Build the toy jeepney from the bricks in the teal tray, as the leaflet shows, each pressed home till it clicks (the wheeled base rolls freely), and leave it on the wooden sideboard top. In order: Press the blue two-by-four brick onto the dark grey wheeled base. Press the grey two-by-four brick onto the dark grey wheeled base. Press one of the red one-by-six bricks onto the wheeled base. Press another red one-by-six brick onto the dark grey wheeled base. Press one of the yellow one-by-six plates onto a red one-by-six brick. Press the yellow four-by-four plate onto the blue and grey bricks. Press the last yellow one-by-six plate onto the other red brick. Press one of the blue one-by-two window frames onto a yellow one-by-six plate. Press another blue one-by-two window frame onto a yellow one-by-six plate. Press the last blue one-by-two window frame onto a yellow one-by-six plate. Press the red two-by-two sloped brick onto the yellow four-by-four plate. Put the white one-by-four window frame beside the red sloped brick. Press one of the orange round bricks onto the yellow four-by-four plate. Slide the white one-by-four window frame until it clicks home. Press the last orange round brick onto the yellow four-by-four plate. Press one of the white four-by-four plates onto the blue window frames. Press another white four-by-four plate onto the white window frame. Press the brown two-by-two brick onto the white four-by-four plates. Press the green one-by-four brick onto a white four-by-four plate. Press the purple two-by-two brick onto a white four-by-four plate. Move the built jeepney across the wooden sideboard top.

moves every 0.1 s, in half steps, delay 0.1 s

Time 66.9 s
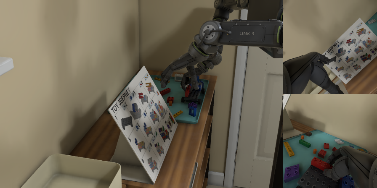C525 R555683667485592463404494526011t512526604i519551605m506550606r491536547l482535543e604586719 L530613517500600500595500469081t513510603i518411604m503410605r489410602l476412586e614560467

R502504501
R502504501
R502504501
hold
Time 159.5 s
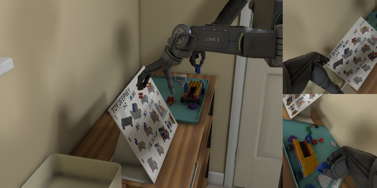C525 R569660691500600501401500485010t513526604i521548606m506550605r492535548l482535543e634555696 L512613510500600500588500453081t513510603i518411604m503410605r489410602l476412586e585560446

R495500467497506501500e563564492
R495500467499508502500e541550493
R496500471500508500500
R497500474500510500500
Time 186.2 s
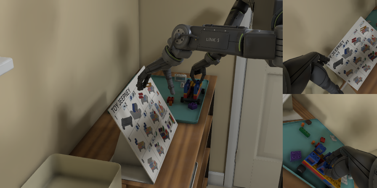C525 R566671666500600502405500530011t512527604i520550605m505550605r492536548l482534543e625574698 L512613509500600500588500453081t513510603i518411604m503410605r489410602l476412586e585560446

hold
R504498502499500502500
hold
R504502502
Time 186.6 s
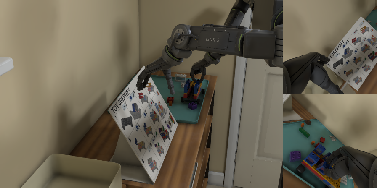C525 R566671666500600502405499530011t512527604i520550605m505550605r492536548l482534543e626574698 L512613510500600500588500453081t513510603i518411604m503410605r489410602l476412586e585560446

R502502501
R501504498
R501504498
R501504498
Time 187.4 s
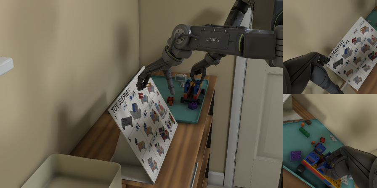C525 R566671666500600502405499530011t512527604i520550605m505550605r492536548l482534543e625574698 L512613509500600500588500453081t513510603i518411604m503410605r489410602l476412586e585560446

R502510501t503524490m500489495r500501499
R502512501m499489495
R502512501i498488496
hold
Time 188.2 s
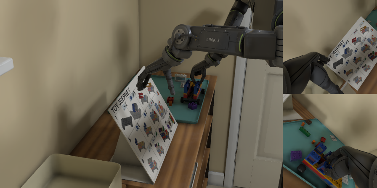C525 R566673666499600502405499530010t512527604i520550605m505550605r492537547l481535543e624575698 L512613509500600500588500453081t513510603i518411604m503410605r489410602l476412586e585560446

R501498503t501506498i499497499m500497499
R501496503t500499500i500501500m500501500
R502492501t500499500
R502478501499502502500t500499500i500502500m500502500
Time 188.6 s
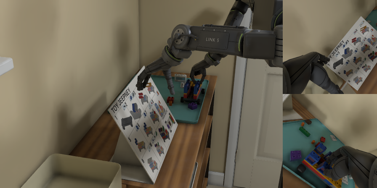C525 R566672666500600502405499530013t512525604i519551605m505551605r492537547l481535543e624575698 L512613510500600500588500453081t513510603i518411604m503410605r489410602l476412586e585560446

R496462500499506502500t500499500i500503500m500503500
R475456497500516500500t500496500i500506500m500506500r500499501l500500501
R450462494500528500500t501495500i500507500m500506500r500500503l500500502
R430474494500538500500m500505500r500499504l500499503
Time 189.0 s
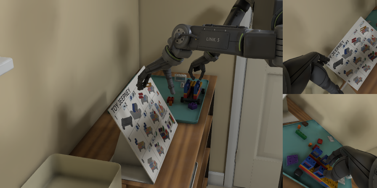C525 R564666666499600501407499536020t512522604i520555605m505555605r492536547l481535543e627573698 L512612510500600500588500453081t513510603i518411604m503410605r489410602l476412586e585560446

R423482495500544500500r500497504l501498505
R421490494500544500500r500498505l501499503
R422492492500544500500l500500502e410532485
R422496492500544500500l500500501e410532480
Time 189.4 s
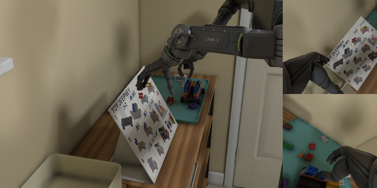C525 R550663665500600501419499559027t513519604i519559605m505559605r492534553l482534548e614577698 L512613510500600500588500453081t513510603i518411604m503410605r489410602l476412586e585560446

R424498493500546500500r500500502l500500501e408526475
R421500494499546502500
R419502493499544502500l500500501
R421510494500544500500
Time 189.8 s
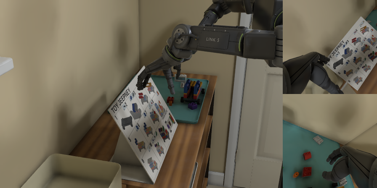C525 R535663665500600500439500579027t513519604i519559605m505559605r492534556l482534549e598581694 L512612510500600500588500453081t513510603i518411604m503410605r489410602l476412586e586560446

R422520492500544500500l501499501e406518450
R424542493502544501500e397512437
R427560495501542503500e392512424
R442576497501534503500e415526427
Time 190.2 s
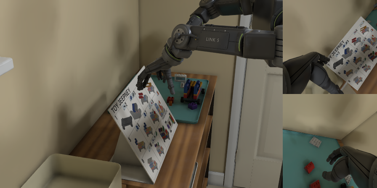C525 R521669664501600500463501593027t513519604i519559605m505559605r492534556l482533550e581585685 L512612510500600500588500453081t513510603i518411604m503410605r489410602l476412586e586560446

R461584499501524503500e442542436
R482574501e468544454
R496558500502506501500
R502534501
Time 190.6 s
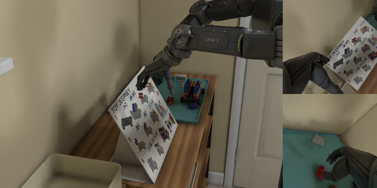C525 R514683663500600500476500597027t513519604i519559605m505559605r492534556l483533550e569590674 L512613509500600500588500453081t513510603i518411604m503410605r489410602l476412586e586560446

hold
hold
hold
hold
Rt500494500i500506500m500506500
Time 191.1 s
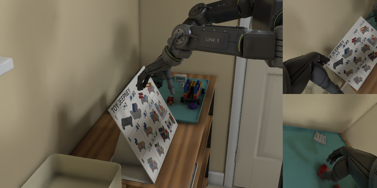C525 R514686663500600501477499597027t513519604i519559605m505559605r492534556l483533550e568593672 L512613509500600500588500453081t513510603i518411604m503410605r489410602l476412586e586560446

Rt500493500i500507500m500507500
hold
hold
hold
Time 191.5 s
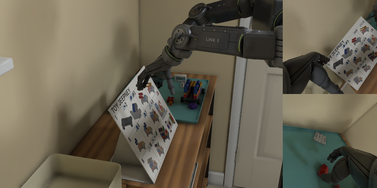C525 R514686663500600501477499597041t512513604i519566605m505566605r492534556l483533550e568593672 L512613509500600500588500453081t513510603i518411604m503410605r489410602l476412586e586560446

hold
R504506500
R509518500497500501500
R512526499
R509528500
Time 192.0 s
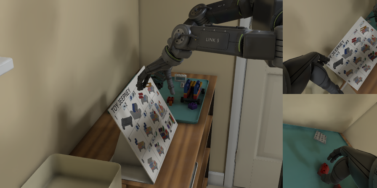C525 R515688663500600500477500597041t512513604i519566605m505566605r492534556l483533550e568594672 L512613509500600500588500453081t513510603i518411604m503410605r489410602l476412586e586560446

R504522500
hold
hold
hold
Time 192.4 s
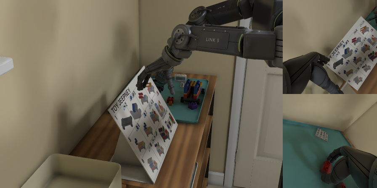C525 R515691663500600499477500597041t512512604i519566605m505566605r492534556l483533550e568597671 L512613509500600500588500453081t513510603i518411604m503410605r489410602l476412586e586560446

Rt500503500i500497500m500498500
Rt500506500i500495500m500496500
Rm500496500
Rt500505500i500495500m500496500
Rt500504500i500495500m500496500
Rt500504500i500495500m500496500
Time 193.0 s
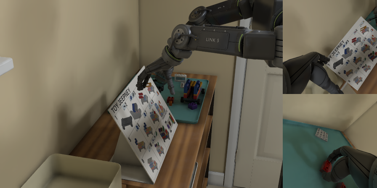C525 R515691663500600499477500597031t512518604i520561605m505562605r492534556l483533550e568597671 L512613509500600500588500453081t513510603i518411604m503410605r489410602l476412586e586560446

Rt500499500i500501500m500498500
Rt501505499i500498499r500500499
Rt501510498i500495499m500497499r500500498l500500498
Rt501512498i500494499r500500497
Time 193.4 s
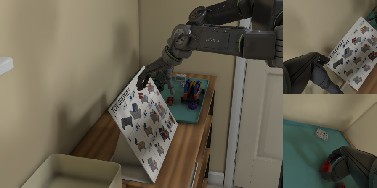C525 R515691663500600499477500597029t512518605i520560605m505560605r492534556l483533550e568597671 L512613509500600500588500453081t513510603i518411604m503410605r489410602l476412586e586560446

R502496501i499494499m500496499
R502478501500498500500i499493499m500495499r500500498l501500498
R504454502r500500498
R507422503500494500500r500500498l500500498e511452534
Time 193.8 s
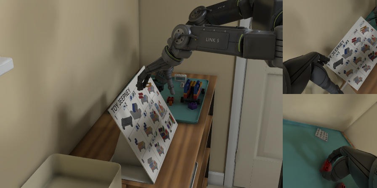C525 R515690663500600499476500597027t513519605i520559606m505560605r492534553l482533548e569596671 L512613509500600500588500453081t513510603i518411604m503410605r489410602l476412586e586560446

R515396507500488500500e524434549
R535388514500478500500r500500498l500500498
R557396524500468500500
R573422532500460500500t501511497r500500498l500501498
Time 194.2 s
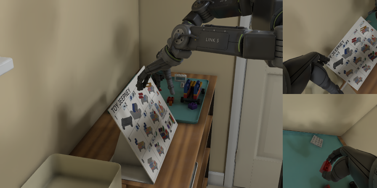C525 R517674664499600500470500595027t513519605i520559606m505559605r492533551l482533545e573586680 L512613509500600500588500453081t513510603i518411604m503410605r489410602l476412586e586560446

R582448538500456500500
R585472540501454498500
R586486538499452497500t501511498r500501499l500501499
R587496536498452499500
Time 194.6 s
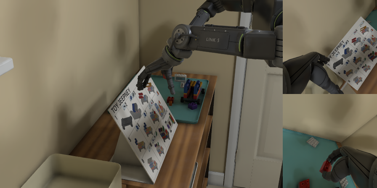C525 R531663670499600500446500584027t513519604i520559606m505559605r492533549l482534544e592578692 L512613510500600500588500453081t513510603i518411604m503410605r489410602l476412586e586560446

R587498536500454500500
R587500536500454500500
R587502536500454500500r499501499
R586508538500454500500
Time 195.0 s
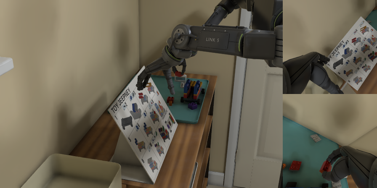C525 R546663677500600500424500565027t513519604i520559606m505559605r492534548l482535543e615575698 L512613510500600500588500453081t513510603i518411604m503410605r489410602l476412586e586560446

R584516537500454500500
R577532534499458502500
R566544528499464502500
R546550519498474499500
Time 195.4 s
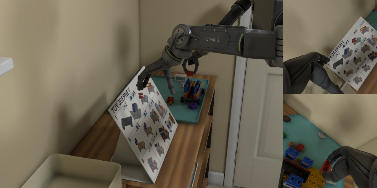C525 R561665683500600500409500541027t513519604i520559606m505559605r491535547l482535543e633572697 L512612510500600500588500453081t513510603i518411604m503410605r489410602l476412586e585560446

R526546510e480504504
R510532502500494500500e474504503
hold
hold
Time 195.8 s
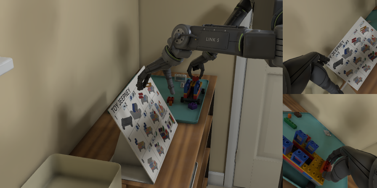C525 R567674686500600499405500530027t513519604i520559606m505559605r491535547l482535543e633572697 L512613510500600500588500453081t513510603i518411604m503410605r489410602l476412586e585560446

R503498499
hold
hold
R502502501497502501500
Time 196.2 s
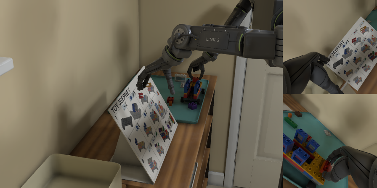C525 R567674685499600500405500530027t513519604i520559606m505559605r491535547l482535543e632572697 L512613510500600500588500453081t513510603i518411604m503410605r489410602l476412586e585560446

R501504503497504503500
R501504503
R502504501
R502506501e487498505
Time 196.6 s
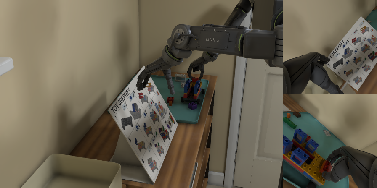C525 R567675686498600498405499532027t513519604i520559606m505559605r491535547l482535543e632572697 L512613510500600500588500453081t513510603i518411604m503410605r489410602l476412586e585560446

R502506501e483498503
R503506499
R501504498
hold
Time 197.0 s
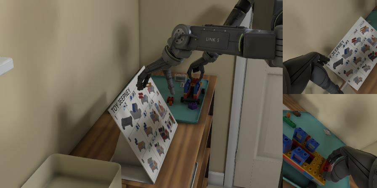C525 R567676686498600498405499532027t513519604i520559606m505559605r491535547l482535543e630572698 L512613510500600500588500453081t513510603i518411604m503410605r489410602l476412586e585560446

hold
hold
hold
Rt502519495i499490497m500491497r500501500
R503504499t503529489i498485495m499486494l500500501
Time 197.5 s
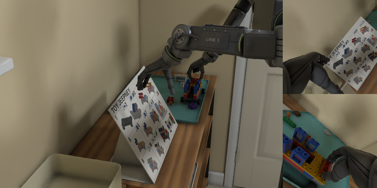C525 R567676686498600498405499532027t513519604i520559606m505559605r491535547l482535543e630572698 L512613510500600500588500453081t513510603i518411604m503410605r489410602l476412586e585560446

R503506499t504532487i498483494m499485493
R503508499t504533487m499485494
R502510501i498483495l500500499
R502512501
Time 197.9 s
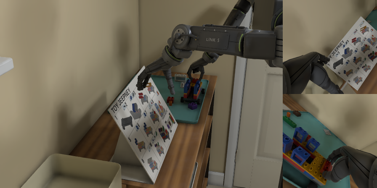C525 R567677686498600498405499532025t513520604i520558605m505558604r491536547l482535544e629572698 L512613509500600500588500453081t513510603i518411604m503410605r489410602l476412586e585560446

R502512501t504532487
R502514501
hold
hold
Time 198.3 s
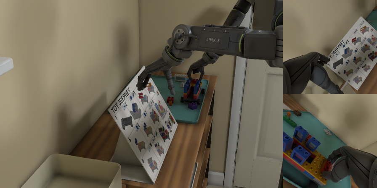C525 R567677686498600498405499532025t512520604i519558605m505558604r491536547l481535543e628573698 L512613509500600500588500453081t513510603i518411604m503410605r489410602l476412586e585560446

hold
hold
hold
hold
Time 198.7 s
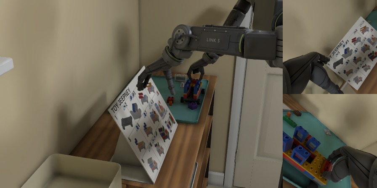C525 R567677686498600498405499532025t512520604i519558605m505558604r491536547l481535543e628573698 L512613509500600500588500453081t513510603i518411604m503410605r489410602l476412586e585560446

R503504503t503525491i499487496m500489496
R503498503t501509498i500495499m500496499
R503494503t500499500i500501500m500501500
R502490501t500499500
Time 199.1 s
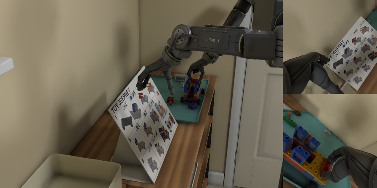C525 R567677686498600498405499532027t512519604i520559605m505559605r491536547l481535543e629573698 L512613509500600500588500453081t513510603i518411604m503410605r489410602l476412586e585560446

R502478501t500499500i500502500m500502500
R501466503500504500500t500499500i500502500m500502500
R496462514500516500500t500494500i500505500m500505500r500499501l500500501
R493470525500530500500t500493500i500506500m500507500r500499504
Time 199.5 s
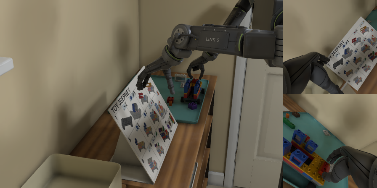C525 R567673687499600498406499533032t512517604i520561605m505562605r491536547l481535543e632571697 L512612510500600500588500453081t513510603i518411604m503410605r489410602l476412586e585560446

R488480534500540500500i500505500m500504500r500499503l500499503
R486488540503542499500t500498500r500498503l501498504
R485492542503544499500r500498503l501499505
R486492540503544499500m501500500
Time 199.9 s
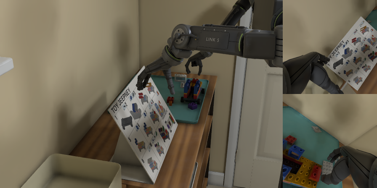C525 R564670693499600499416499554043t512511604i520567605m505567605r492534551l482533546e632570697 L512613510500600500588500453081t513510603i518411604m503410605r489410602l476412586e585560446

R486494540500544500500l500500503
R484496539500544500500r500500502
R486498540500544500500
R486498540501544498500
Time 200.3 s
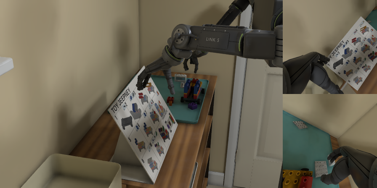C525 R561669700499600499434500575043t512511604i520567605m506567605r492533554l482533550e629571698 L512613510500600500588500453081t513510603i518411604m503410605r489410602l476412586e585560446

R486498540501544498500r500501501
R486498540503544499500
R484500539503544499500
R484500539503544499500
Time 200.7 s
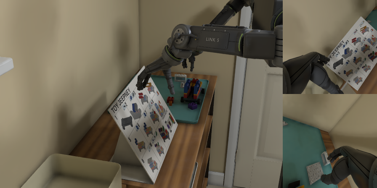C525 R559669708499600500457500590043t512511604i520567605m506567605r492534555l482533550e624573698 L512613510500600500588500453081t513510603i518411604m503410605r489410602l476412586e585560446

R486502540500544500500
R486504540500544500500
R486506540500544500500
R486510540501542498500
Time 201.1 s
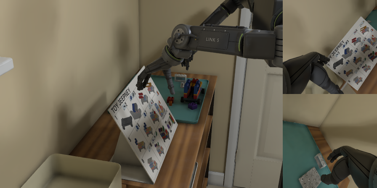C525 R556670715499600500483500599043t512511604i520567605m506567605r492534555l482533550e618575698 L512613510500600500588500453081t513510603i518411604m503410605r489410602l476412586e585560446

R485514542501544498500
R486520540501542498500
R488528536500540500500
R488538530502534501500
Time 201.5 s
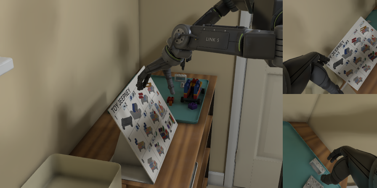C525 R553673723500600499510501600043t512511604i520567605m506567605r492534555l482533550e610579697 L512613510500600500588500453081t513510603i518411604m503410605r489410602l476412586e586560446

R493542521502526501500
R497540512503516499500
R500526504
hold
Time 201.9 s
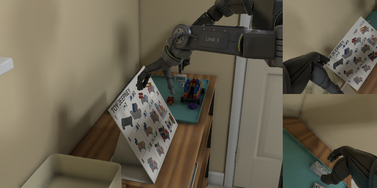C525 R552680726500600500525500597043t512511604i520567605m506567605r492534555l482533550e601584694 L512613510500600500588500453081t513510603i518411604m503410605r489410602l476412586e586560446

hold
hold
Rt500503500i500497500m500498500
Rt500505500i500495500m500496500
Ri500495500m500496500
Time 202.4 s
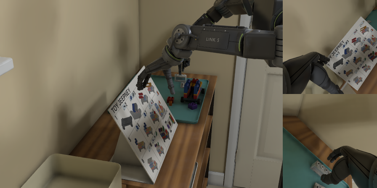C525 R552681726501600500525500597041t512512604i520566606m506566605r492534555l482533550e600585694 L512613510500600500588500453081t513510603i518411604m503410605r489410602l476412586e586560446

Rt500505500i500495500m500496500
Rt500504500i500495500m500496500
Rt500504500m500496500
Rm500499500
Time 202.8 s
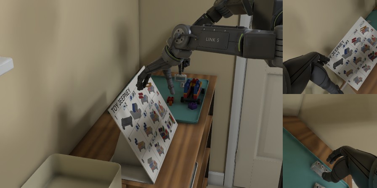C525 R552681726501600500525500597029t512518604i520559606m506560605r492534555l482533550e600585694 L512613510500600500588500453081t513510603i518411604m503410605r489410602l476412586e586560446

Rt501509498i500495499m499496499r500500499l501500499
R503500499t500502500i500499500m500499500r500501500l501500500
R503510497499500502500t500499500i500501500r500500501e488500497
R504520495m500501501r500500501
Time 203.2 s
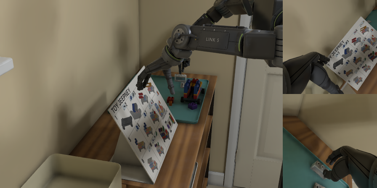C525 R552681726501600500525500597021t513523604i520556605m505558604r492534555l482533550e600585694 L512613510500600500588500453081t513510603i518411604m503410605r489410602l476412586e586560446

R502524496
R502522496
hold
hold
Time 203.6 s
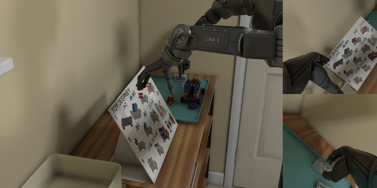C525 R552686726500600500525500597025t512520604i520558605m505558605r492534556l482533550e598587693 L512613510500600500588500453081t513510603i518411604m503410605r489410602l476412586e586560446

hold
hold
Rt500504500i500495500m500495500
hold
Rt500504500i500495500m500495500
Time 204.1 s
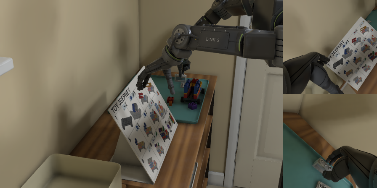C525 R552686726500600500525500597021t513522604i520555605m505556605r492534556l482533550e597587692 L512613510500600500588500453081t513510603i518411604m503410605r489410602l476412586e586560446

Rt500503500i500495500m500495500
Rt500503500i500495500m500495500
Rt500503500i500494500m500495500
Ri500498499m500498499
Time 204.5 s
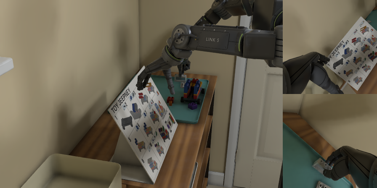C525 R552686726500600500525500597013t513524604i520550606m505551606r492534556l482533550e597587692 L512613510500600500588500453081t513510603i518411604m503410605r489410602l476412586e586560446

Rt501510497i499496498m500496498r500500498l500500499
Rt502517494i499494497m500494496l500500498
Rt502518493i499492497m500493496r500500497
R503488499500498500500t502517494i498490497m499491496l501500498
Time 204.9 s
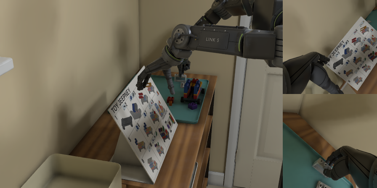C525 R552686726500600500525500597011t513526604i520550605m506550605r492534554l482533549e597587692 L512613510500600500588500453081t513510603i518411604m503410605r489410602l476412586e586560446

R503468499500494500500r500500498l501500498
R503440497500486500500r500500498
R505414494500474500500r500500498l500500498
R507408485500464500500
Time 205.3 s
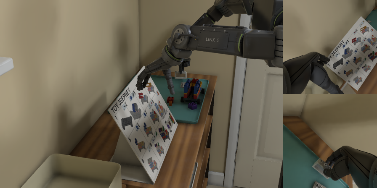C525 R552679726500600500519500598010t513526604i519549606m505549605r492534552l483533547e601584694 L512613510500600500588500453081t513510603i518411604m503410605r489410602l476412586e586560446

R507422479500456500500r500500498l500500498
R508440477499454502500
R509456476500454500500
R509466476500454500500t501517494r500501498l500501499
